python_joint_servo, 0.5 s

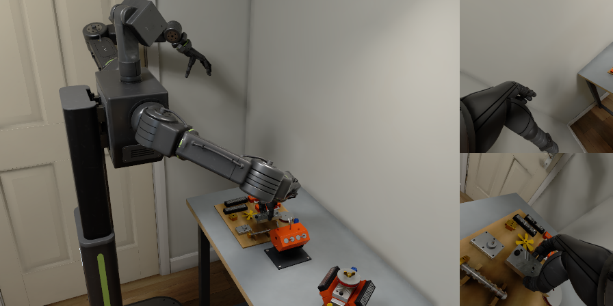R joints 69 45 -105 88 114 -38 -68, 465 -143 57, 1 0 -100, 0 100 0, 35, tips 13 16 104, 20 64 105, 5 64 105, -8 34 51, -18 33 45. L joints 39 113 -26 125 97 -59 27, 400 398 422, 0 0 -100, -100 0 0, 81, tips 13 10 103, 18 -89 104, 3 -90 105, -11 -90 102, -24 -88 86. Torso joints 815. Base. Camera -165 -1238 940, 36 82 -45, 92 -39 2
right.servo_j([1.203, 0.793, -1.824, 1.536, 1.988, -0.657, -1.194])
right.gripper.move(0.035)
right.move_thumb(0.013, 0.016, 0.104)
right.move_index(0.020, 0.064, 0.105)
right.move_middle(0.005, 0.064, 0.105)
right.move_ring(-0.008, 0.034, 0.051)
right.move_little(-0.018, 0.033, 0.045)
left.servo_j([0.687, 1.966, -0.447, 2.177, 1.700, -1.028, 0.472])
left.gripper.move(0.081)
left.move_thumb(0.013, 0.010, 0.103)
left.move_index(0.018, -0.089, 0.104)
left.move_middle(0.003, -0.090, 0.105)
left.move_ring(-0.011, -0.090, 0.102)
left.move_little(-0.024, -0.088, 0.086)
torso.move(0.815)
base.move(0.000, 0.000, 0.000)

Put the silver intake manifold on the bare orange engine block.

right.servo_j([1.246, 0.843, -1.818, 1.589, 1.990, -0.697, -1.177])
right.gripper.move(0.021)
right.move_thumb(0.014, 0.031, 0.101)
right.move_index(0.019, 0.056, 0.104)
right.move_middle(0.005, 0.055, 0.103)
right.move_ring(-0.008, 0.035, 0.047)
right.move_little(-0.018, 0.034, 0.044)
left.servo_j([0.687, 1.967, -0.448, 2.178, 1.700, -1.027, 0.473])
